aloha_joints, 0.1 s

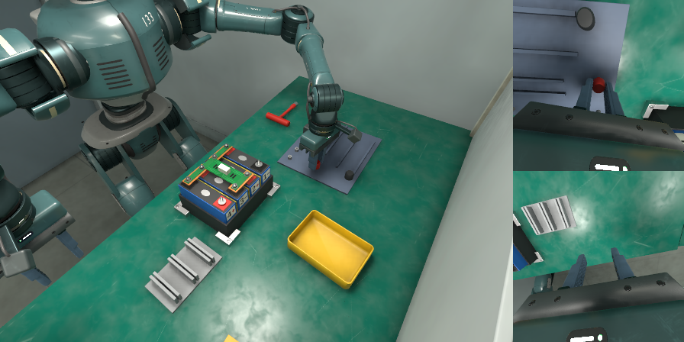R joints 102 75 -90 110 -83 100 -150, 400 -372 991, 0 0 -100, 8 -100 0, 46. L joints 82 39 -93 83 -95 81 -140, 524 216 833, 0 0 -100, -8 -100 0, 21. Torso joints 351. Base. Camera 791 -312 1425, -47 49 -73, 76 65 -4
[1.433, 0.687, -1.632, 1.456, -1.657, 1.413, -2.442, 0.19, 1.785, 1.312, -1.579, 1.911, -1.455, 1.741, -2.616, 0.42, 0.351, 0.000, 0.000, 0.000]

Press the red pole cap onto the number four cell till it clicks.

[1.494, 0.671, -1.603, 1.494, -1.620, 1.489, -2.396, 0.00, 1.785, 1.313, -1.580, 1.911, -1.455, 1.740, -2.617, 0.42, 0.351, 0.000, 0.000, 0.000]
